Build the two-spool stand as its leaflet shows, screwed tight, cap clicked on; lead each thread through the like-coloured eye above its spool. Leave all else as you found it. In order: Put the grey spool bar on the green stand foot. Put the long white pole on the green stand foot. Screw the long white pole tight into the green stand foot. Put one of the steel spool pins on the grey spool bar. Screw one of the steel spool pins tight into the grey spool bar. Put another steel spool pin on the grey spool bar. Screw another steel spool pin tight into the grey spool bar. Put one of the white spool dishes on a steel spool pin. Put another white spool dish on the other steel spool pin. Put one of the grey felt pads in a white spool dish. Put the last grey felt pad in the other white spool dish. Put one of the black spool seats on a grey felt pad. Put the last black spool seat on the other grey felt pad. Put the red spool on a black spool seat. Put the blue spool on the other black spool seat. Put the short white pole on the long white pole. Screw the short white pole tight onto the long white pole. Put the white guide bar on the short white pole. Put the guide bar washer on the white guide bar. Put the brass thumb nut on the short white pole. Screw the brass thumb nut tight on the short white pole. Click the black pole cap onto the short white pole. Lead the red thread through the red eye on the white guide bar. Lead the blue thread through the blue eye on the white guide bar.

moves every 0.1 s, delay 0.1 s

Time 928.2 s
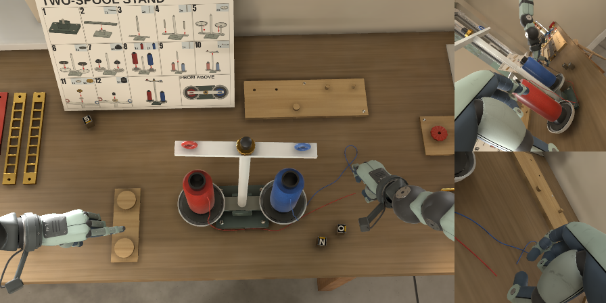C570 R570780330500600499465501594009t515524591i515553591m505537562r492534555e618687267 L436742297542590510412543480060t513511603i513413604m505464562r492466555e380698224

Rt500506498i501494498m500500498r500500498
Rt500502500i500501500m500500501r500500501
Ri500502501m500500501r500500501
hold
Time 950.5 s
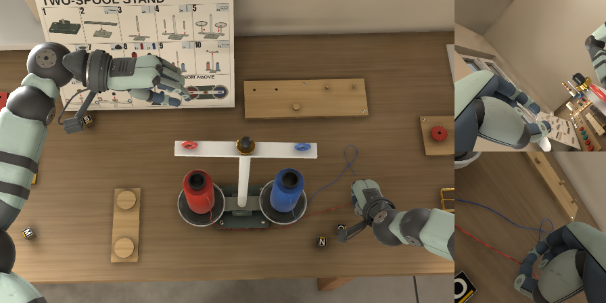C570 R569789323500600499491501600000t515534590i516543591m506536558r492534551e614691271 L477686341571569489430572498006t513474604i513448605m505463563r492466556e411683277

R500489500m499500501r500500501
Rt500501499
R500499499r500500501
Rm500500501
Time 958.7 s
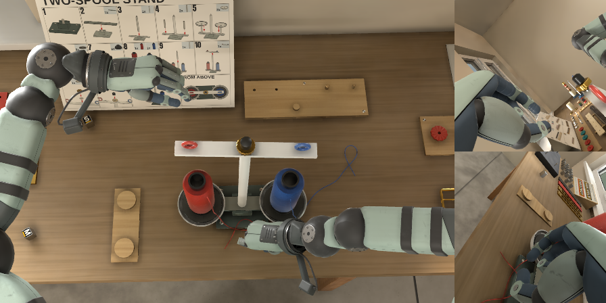C570 R513764294500600500403501523005t514526590i515553592m505536562r492534555e596677283 L477686341571569489430572498006t513474604i513448605m505463563r492466556e410683277

hold
R501499499
R500500499
R496507501500503500500
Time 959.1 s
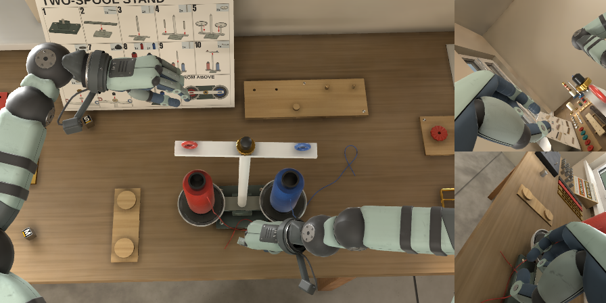C570 R513764294501600499403501523005t514526590i515553592m505536562r492534555e596677283 L477686341571569489430572498006t513474604i513448605m505463563r492466556e410683277

R490516504500506500500
R483527508500510500500
R478536512500514500500
R475540513500515500500
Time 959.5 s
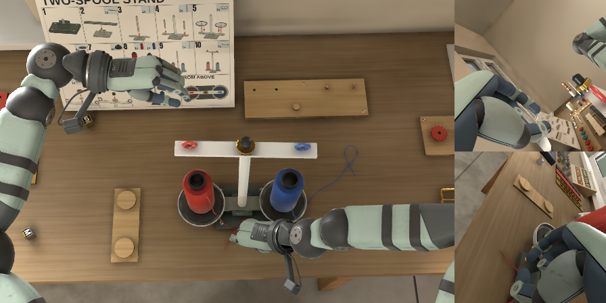C570 R508773297501600499406501534005t514526590i515553592m505536562r492534555e590682286 L477686341571569489430572498006t513474604i513448605m505463563r492466556e410683277

R476540512501515500500e468537514
R481534509501512501500
R489527505501508501500
R496521502
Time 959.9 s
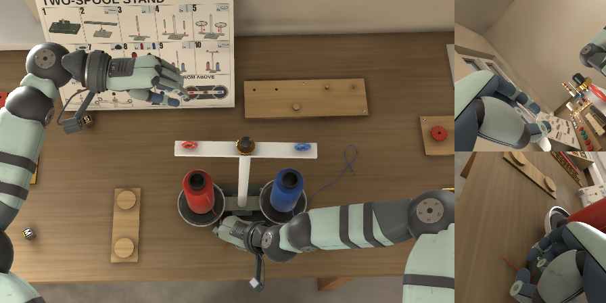C570 R498789302500600499414501551005t514526590i515553592m505536562r492534555e577695292 L477686341571569489430572498006t513474604i513448605m505463563r492466556e410683277

R499516500500501500500
R500509499
R501503499
hold
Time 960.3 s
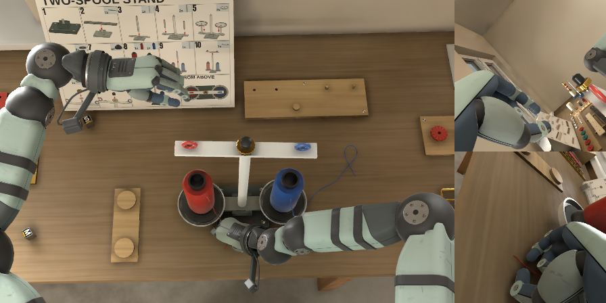C570 R498795302501600499415501553005t514526590i515553592m505536562r492534555e574701293 L477686341571569489430572498006t513474604i513448605m505463563r492466556e410683277

hold
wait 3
R501501499
R501502499
R501502499
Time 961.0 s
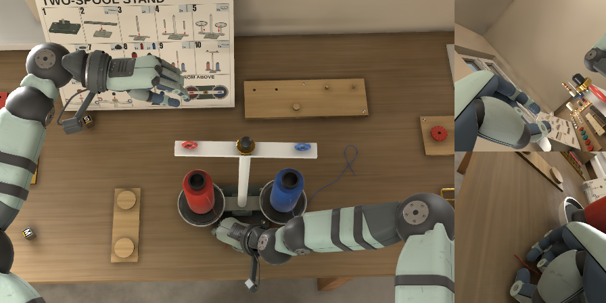C570 R498795302501600499415501553005t514526590i515553592m505536562r492534555e574701293 L477686341571569489430572498006t513474604i513448605m505463563r492466556e410683277

R500501499
R500502499
R501503499
R501499499
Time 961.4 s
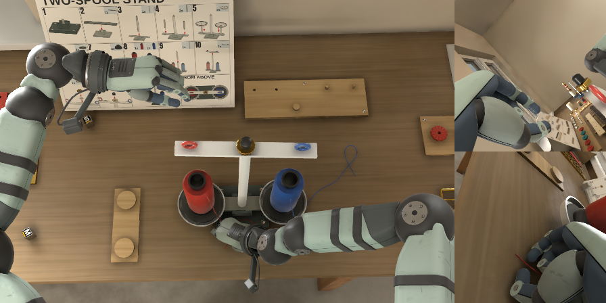C570 R498796302500600499415501553005t514526590i515552591m505536562r492534555e574702293 L477686341571569489430572498006t513474604i513448605m505463563r492466556e410683277

Ri499502501
hold
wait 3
Rt500503500i500498500
Rt500505500i500496500
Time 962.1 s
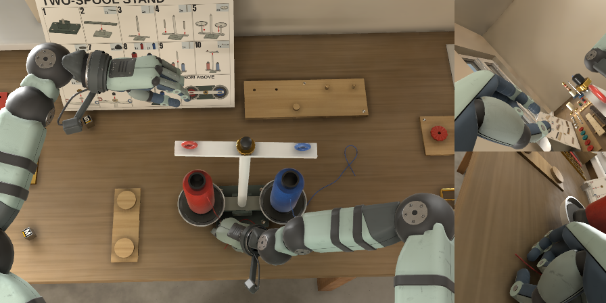C570 R498795302500600499415501553005t514527590i515553591m505536562r492534555e574701293 L477686341571569489430572498006t513474604i513448605m505463563r492466556e410683277

Ri500495500
Ri500495500
Rt500502500i500495500
Rt500502500i500495500
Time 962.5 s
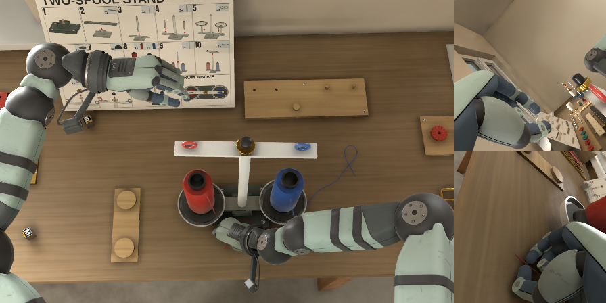C570 R498795302501600499415501553000t514531590i515547591m505536562r492534555e574701293 L477686341571569489430572498006t513474604i513448605m505463563r492466556e410683277

Rt500503500i500496500
R501500499t500503500i500496500
R501501499t500504500i500496499
R501502499t500504500i500496499
Rt500505500i501496499
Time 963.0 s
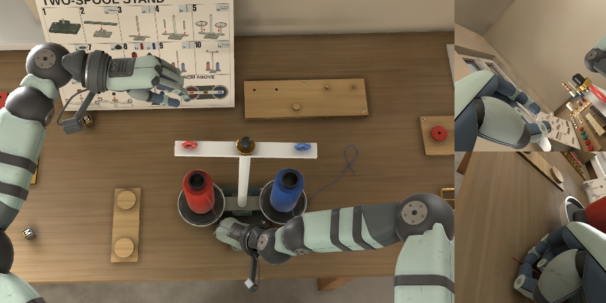C570 R497795302500600499415501553000t514534591i516543591m505536562r492534555e574701293 L477686341571569489430572498006t513474604i513448605m505463563r492466556e410683277

hold
Rt500501499i500499499
Rt501504497i500496497m500500499r500500499
Rm500500497r500500498
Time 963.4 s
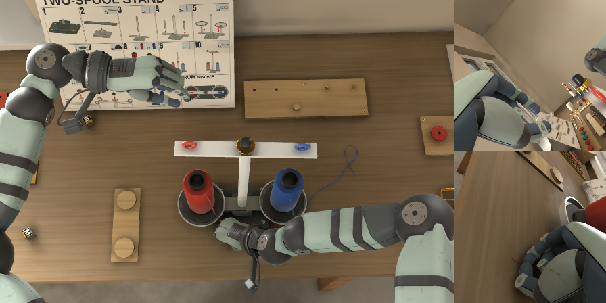C570 R497795302500600499415501553000t514535591i516543591m505536562r492534555e574702293 L477686341571569489430572498006t513474604i513448605m505463563r492466556e410683277

Rt501504498i501496498
Rm500500497r500500498
R501498498t501503499m500500497r500500498
R500496497i500497499r500500498
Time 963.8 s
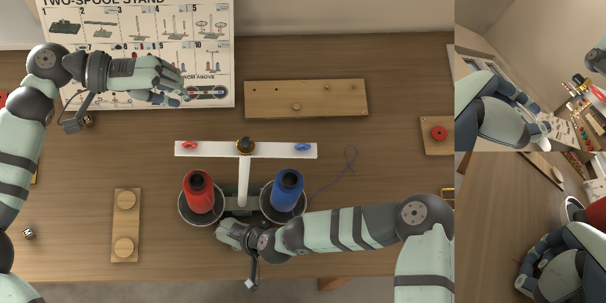C570 R498795302501600499415501553000t514535591i516542591m505536558r492534552e574701293 L477686341571569489430572498006t513474604i513448605m505463563r492466556e410683277

R498495496500501500500
R497494495500502500500t501503499
R496495495500505500500m500500501
R495497496500509500500t501502499r500500501
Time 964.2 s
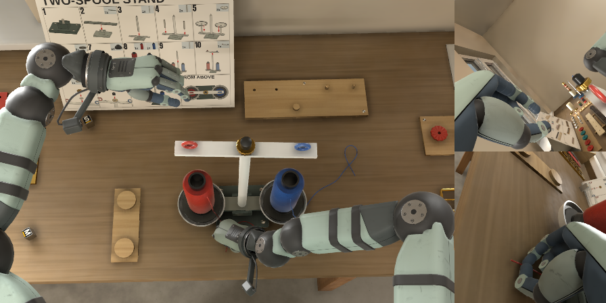C570 R497794301501600499416501555000t514534591i516542592m505536557r492534551e573700293 L477686341571569489430572498006t513474604i513448605m505463563r492466556e410683277

R493499496500513500500m500500502
R491500495500516500500i501498499
R490500495500518500500r500500501
R490500496501518500500
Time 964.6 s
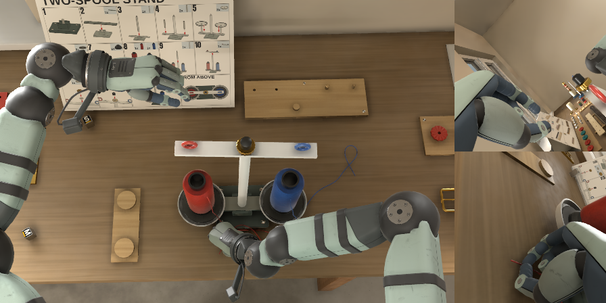C570 R493793299501600499429501570000t514534591i516542592m505536559r492534552e568702294 L477686341571569489430572498006t513474604i513448605m505463563r492466556e410683277

R490500496501518500500i500498499e477515499
R490500496500519500500
R491500495500519500500
R490500495500519500500
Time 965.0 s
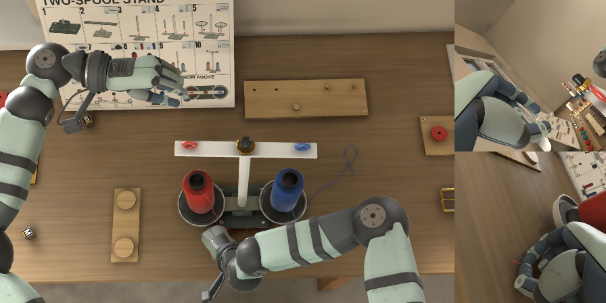C570 R489794298500600499450501587000t514534591i516542592m505536559r492534553e558707293 L477686341571569489430572498006t513474604i513448605m505463563r492466556e410682277

R490501495500519500500
R490501496501519500500
R491500496501518499500e463506490
R491499495500517499500m500500501e462498489
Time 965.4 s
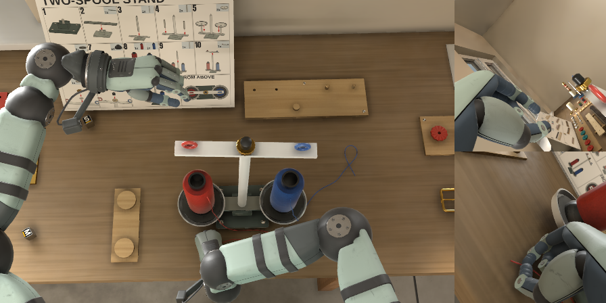C570 R484794297500600499476501597000t514534591i516542592m505536559r492534553e545714290 L477686341571569489430572498006t513474604i513448605m505463563r492466556e410682277

R492500496500516500500e467496489
R492502497500512500500e473498489
R492503498501508500500e479497492
R492504498e484497493
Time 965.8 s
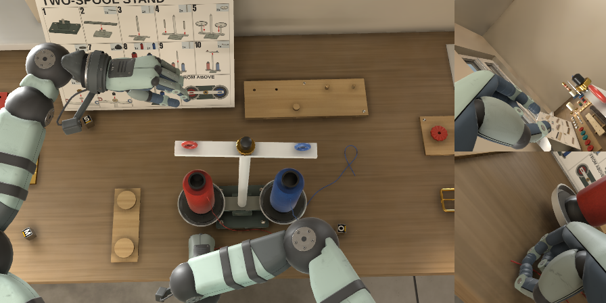C570 R480795295501600499495501600000t514534591i516542592m505536560r492534553e531713286 L477686341571569489430572498006t513474604i513448605m505463563r492466556e410682277

R493504499e490498495
R496503498
hold
R500503498499500500500
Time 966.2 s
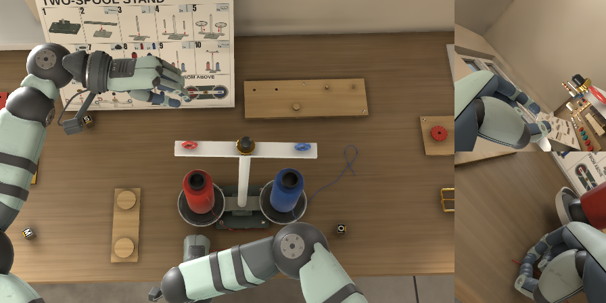C570 R478795295501600501498499600000t514534590i516542591m505536560r492534553e526712284 L477686341571569489430572498006t513474604i513448605m505463563r492466556e411682277

hold
hold
R501499499500500500500
hold
hold
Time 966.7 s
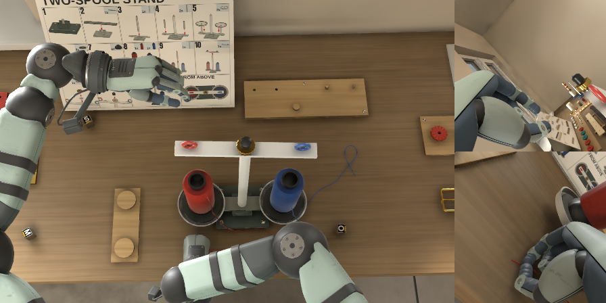C570 R478795296501600500498500600000t514534591i516542592m505536560r492534553e526712284 L477686341572569489430572498006t513474604i513448605m505463563r492466556e411682277

R501500499
hold
hold
Rt501499499i500502499r500500501
Rt501494500i499508500m500500502r500500502
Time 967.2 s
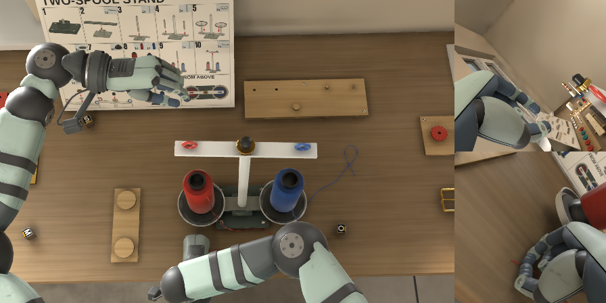C570 R478795296501600500498500600000t514534591i516543591m505536560r492534553e526712284 L477686341571569489430572498006t513474604i513448605m505463563r492466556e410682277

Rt500491501i498511500r500500503
Rt500491502i498510501
Rt500492501i499508500
Rt500494500
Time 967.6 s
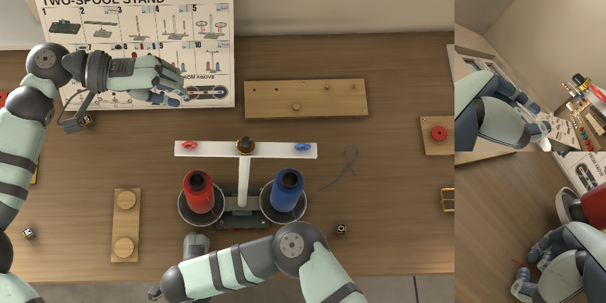C570 R478795296501600500498500600006t514526591i515554591m506536562r492534555e527712284 L477686341571569489430572498006t513474604i513448605m505463563r492466556e410682277

Rt500495499
Ri500500501
Rt500501500i500499500r500500499
Rm500500499
Rt500503500r500500498
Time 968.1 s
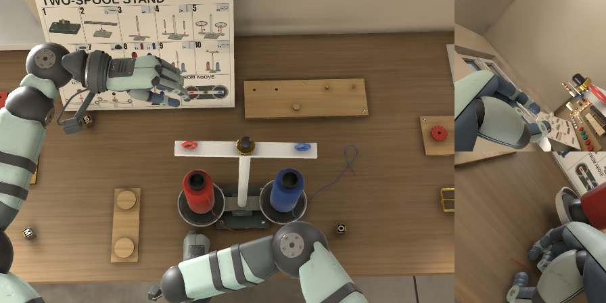C570 R478795296501600500498500600011t514522590i515555591m505536562r492534555e527712284 L477686341571569489430572498006t513474604i513448605m505463563r492466556e410682277

hold
Rm500500499 Li500499500
Lt500504501i499494501
Lt500514502i499485502
Lt500525501i499474501
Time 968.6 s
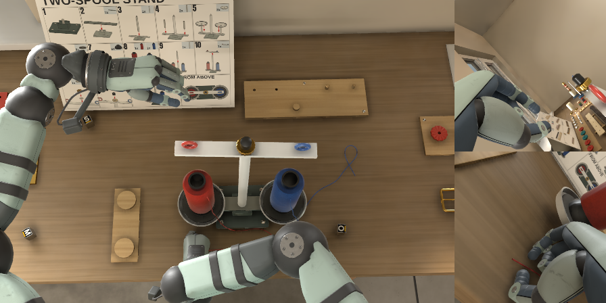C570 R478795296501600500498500600008t514525590i515555591m506536560r492534554e527712284 L477686341571569489430572498007t513475604i513447605m505463563r492466556e410682277

Lt500529499i499473499
Li501480497
Lt500512498i501487497
Lt500508498
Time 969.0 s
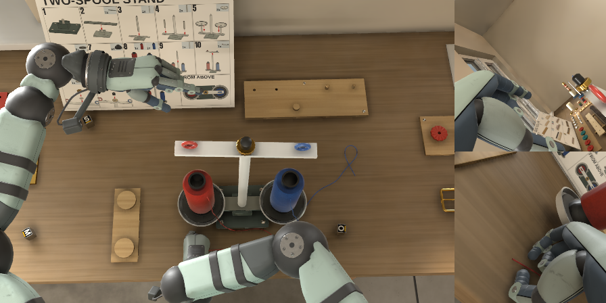C570 R478795296501600500498500600008t514525590i515555591m506536560r492534554e527712284 L477686341571569489430572498050t512503605i512417606m505463563r492466556e410682277

hold
hold
hold
R500491497e497492500 L492503498t500495501i500501500
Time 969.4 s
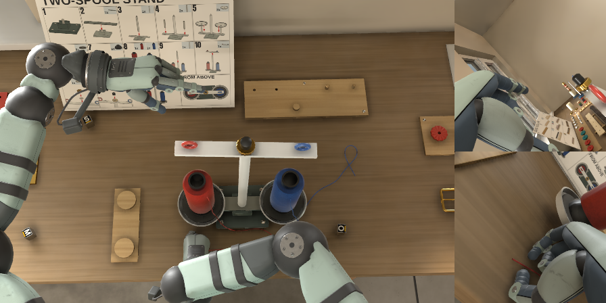C570 R478795296501600500498500600008t514525590i515555591m506536560r492534554e527712284 L477686341571569489430572498061t512510603i513411604m505463563r492466556e410682277

R500482495500499500500e496478503 L482508498500499501500t500491500i500504501
R503475497500495500500e500468505 L475514495499496502500t500489496i500507501
R508473501500490500500e509460508 L476517492497491504500t500488490i500509497
R513474504500485500500m500500502r500500502e520460512 L486518490496487506500t500489488i500511492
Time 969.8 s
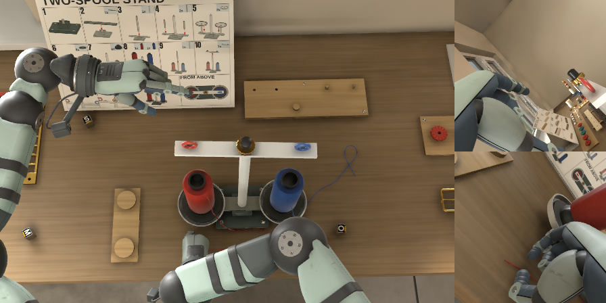C570 R478788295501600500493500600008t514525590i515555591m506536560r492534554e527699286 L469691340571570491429570494048t513500602i513417605m505463563r492466556e404683272

R515478506500482500500m500500501r500500501e530468513 L498516489495485507500t500489490i500510488
R517479507500481500500 L505515489494484508500t501490495i500510490
R518479508500480500500i500500501m500501501r500500501 L507515489494484508500t501490498i501509494
R521477508500481500500 L507514489494484508500t501490499i501510497
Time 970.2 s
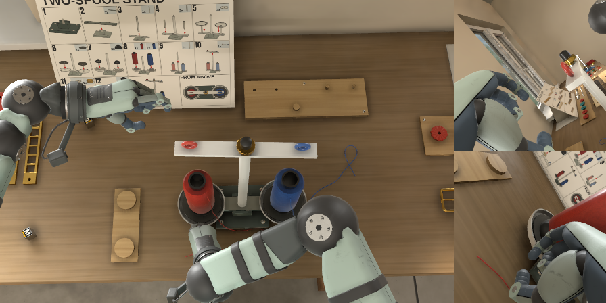C570 R484780297501600500471500596008t514525590i515555591m506536561r492534555e537689290 L467697337565576499426563476029t513488591i513430594m505463563r492466556e398680264

R526474507500481500500 L507514488494484508500t501490499i501509499
R534470504499483500500 L507515488495484508500t501493500i501510500
R541466502499486501500 L506515489495483508500i500505500
R545465501500489501500e570481487 L505516490494483508500t500497500i500505500
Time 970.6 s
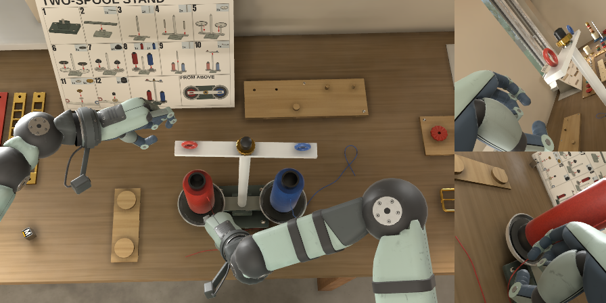C570 R494769301501600500446501584008t514525590i515555592m506537562r492534556e560679292 L469704333556583506429552453012t514477590i514441591m505463563r492466556e393677256

R546466501500490500500 L504518490494484508500t499503500i500501500
R545467502500491500500 L503520490495484508500t500503499i501505499m500500499r500500499
R545467503500491500500 L501522491495484508500t500502500i500502500m499500500
R546467505500491499500 L498525492494484508500t500497500i500502500m499500500
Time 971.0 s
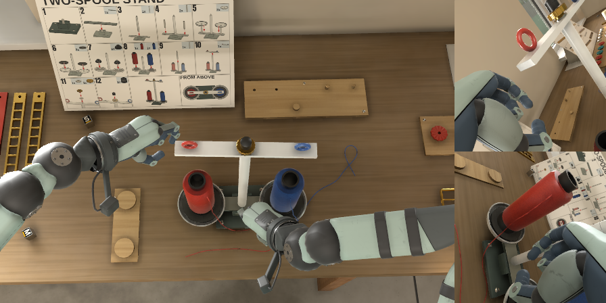C570 R515753302500600500433500574008t514525590i515555592m506537562r492534556e595669280 L470714329543590512439538430010t514478590i515446591m505463562r492466555e391675251

R546468509499491499500 L497528492494484508500t500498500i500501500m500500501
R546470514499492500500e544507462 L493533493495484508500t500499500r500500501
R545471519500492500500 L490538494495484508500
R544473522500492500500 L489541494494484508500t500498499i500503499m500500499r500500499
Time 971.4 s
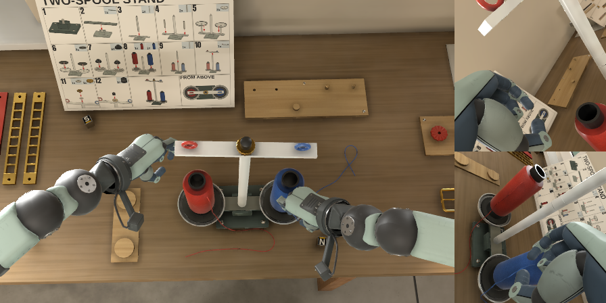C570 R532741305500600499425501566008t514525590i515555592m506537562r492534556e612669267 L468725327531594513452527417007t514475590i515447591m505464562r492466555e392674252

R542474525500492499500 L490542491494484508500t500499500i500500501m500500499r500501500e508503515
R542476527500493499500 L493544486494483508500i500501500r500500499e510505519
R541476528500493500500 L497546481495484508500t500499501i500499501m500500501r500500501e515503524
R539477527500493500500 L502545476495486507500t500499500i500499500
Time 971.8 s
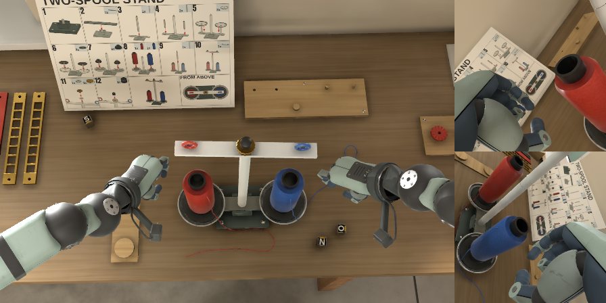C570 R550730316500600499418501557008t514525590i515555592m506537562r492534556e620671257 L464743323518598510471514405006t514475590i515448592m505464562r492467555e394676257

R536479525500493499500 L507544471495487506500
R528483519500495499500 L511541467496488506500
R518488513500497500500 L513539465497489505500
R509494506 L514537466497490504500
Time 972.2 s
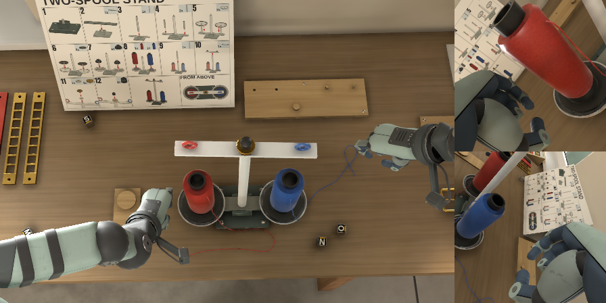C570 R565722327500600499413500549008t514525590i515555592m506537562r492534556e619669257 L466762312507600505489506401006t514474590i515447592m505464563r492466556e406676271

L513534468497492504500e564516541
L510525476498494503500
L507516483499495502500
L503507491
